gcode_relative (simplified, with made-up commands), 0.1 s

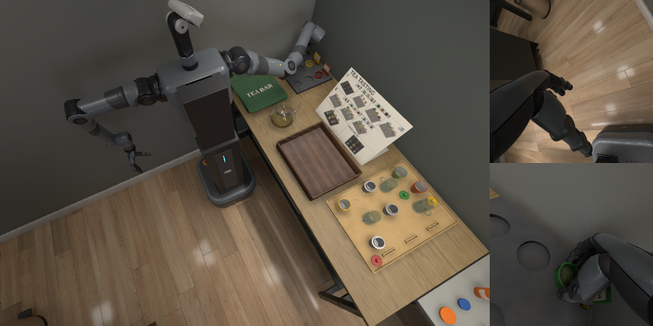R 322 -770 884, 0 -4 -100, 100 4 0, 49, tips 17 13 124, 26 78 125, 6 79 125, -14 43 56. L 97 473 683, -15 -50 -85, 44 -80 40, 96, tips 17 13 122, 29 -106 123, 6 -107 125, -18 -107 121. Base. Camera -757 81 2000, 39 -14 -91, -41 -91 -4

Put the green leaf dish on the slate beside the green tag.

T1 G91 G1 X-0.1 Y0.0 Z7.0 A0.0 B0.0 C0.0 S61.1
T1 M100 (thumb) 0.0 -5.3 0.0
T1 M100 (index) 1.2 7.7 -0.1
T1 M100 (middle) 0.0 6.8 0.0
T1 M100 (ring) -0.2 -1.6 3.6
